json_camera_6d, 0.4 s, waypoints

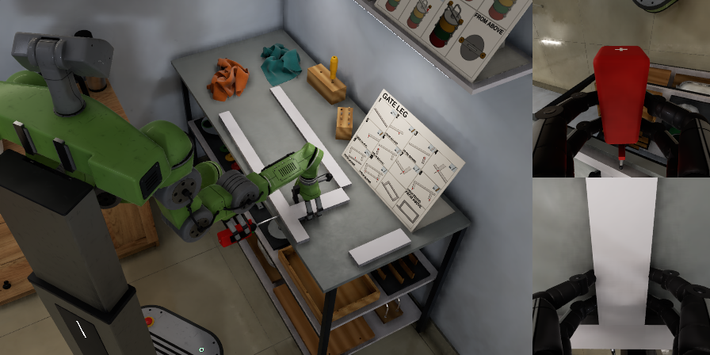R 140 106 1883, 2 67 74, 44 66 -61, 52, tips 18 -33 145, 18 35 145, -18 34 145, -18 -34 145. L -90 183 1817, 37 76 53, -43 -37 83, 34, tips 20 24 144, 18 -26 144, -18 -25 144, -18 26 145. Base. Camera 1463, -1 -68 -73
{"right": {"position": [0.140, 0.106, 1.883], "rotation": [0.900, -0.338, 0.277, 0.436, 0.661, -0.611], "gripper": 0.052, "thumb": [0.018, -0.033, 0.145], "index": [0.018, 0.035, 0.145], "middle": [-0.018, 0.034, 0.145], "ring": [-0.018, -0.034, 0.145]}, "left": {"position": [-0.090, 0.183, 1.817], "rotation": [-0.825, 0.532, -0.191, -0.427, -0.366, 0.827], "gripper": 0.034, "thumb": [0.020, 0.024, 0.144], "index": [0.018, -0.026, 0.144], "middle": [-0.018, -0.025, 0.144], "ring": [-0.018, 0.026, 0.145]}, "base": [0.000, 0.000, 0.000]}

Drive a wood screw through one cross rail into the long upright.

{"right": {"position": [0.129, 0.117, 1.885], "rotation": [0.891, -0.336, 0.305, 0.454, 0.647, -0.613], "gripper": 0.037, "thumb": [0.018, 0.013, 0.120], "index": [0.018, -0.029, 0.103], "middle": [-0.018, -0.029, 0.103], "ring": [-0.018, 0.028, 0.104]}, "left": {"position": [-0.078, 0.175, 1.815], "rotation": [-0.823, 0.539, -0.178, -0.423, -0.373, 0.826], "gripper": 0.019, "thumb": [0.019, -0.021, 0.115], "index": [0.018, 0.034, 0.098], "middle": [-0.018, 0.033, 0.098], "ring": [-0.018, -0.034, 0.097]}, "base": [0.000, 0.000, 0.000]}
